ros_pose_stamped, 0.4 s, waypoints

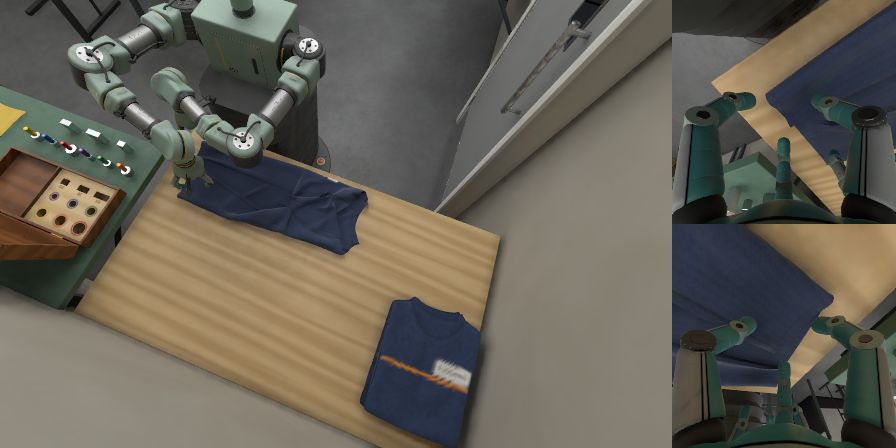R 481 -36 864, 0 -21 -98, 0 -98 21, 71, tips 0 -44 147, 38 22 146, -38 22 147. L 325 -91 880, 0 0 -100, 0 100 0, 71, tips 0 44 147, 38 -22 147, -38 -22 147. Base. Camera 777 551 1822, -32 -8 -94, -36 93 4
right_pose: {position: {x: 0.4813, y: -0.0363, z: 0.8644}, orientation: {x: 0.995, y: 0.000, z: 0.000, w: 0.103}}
right_gripper: {position: 0.0710}
right_thumb: {thumb_x: 0.0000, thumb_y: -0.0436, thumb_z: 0.1469}
right_index: {index_x: 0.0376, index_y: 0.0216, index_z: 0.1461}
right_middle: {middle_x: -0.0376, middle_y: 0.0221, middle_z: 0.1470}
left_pose: {position: {x: 0.3248, y: -0.0908, z: 0.8803}, orientation: {x: 0.000, y: -1.000, z: -0.001, w: 0.001}}
left_gripper: {position: 0.0714}
left_thumb: {thumb_x: 0.0000, thumb_y: 0.0437, thumb_z: 0.1469}
left_index: {index_x: 0.0378, index_y: -0.0221, index_z: 0.1468}
left_middle: {middle_x: -0.0376, middle_y: -0.0220, middle_z: 0.1467}
base: {forward: 0.0000, left: 0.0000, turn_left: 0.000}

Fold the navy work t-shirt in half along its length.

right_pose: {position: {x: 0.4812, y: -0.0397, z: 0.8268}, orientation: {x: 0.995, y: -0.001, z: 0.001, w: 0.104}}
right_gripper: {position: 0.0706}
right_thumb: {thumb_x: 0.0000, thumb_y: -0.0443, thumb_z: 0.1470}
right_index: {index_x: 0.0374, index_y: 0.0213, index_z: 0.1461}
right_middle: {middle_x: -0.0374, middle_y: 0.0216, middle_z: 0.1465}
left_pose: {position: {x: 0.3248, y: -0.0908, z: 0.8801}, orientation: {x: 0.000, y: -1.000, z: -0.002, w: 0.001}}
left_thumb: {thumb_x: 0.0000, thumb_y: 0.0442, thumb_z: 0.1469}
left_index: {index_x: 0.0377, index_y: -0.0216, index_z: 0.1467}
left_middle: {middle_x: -0.0380, middle_y: -0.0217, middle_z: 0.1466}
base: {forward: 0.0000, left: -0.0002, turn_left: 0.000}
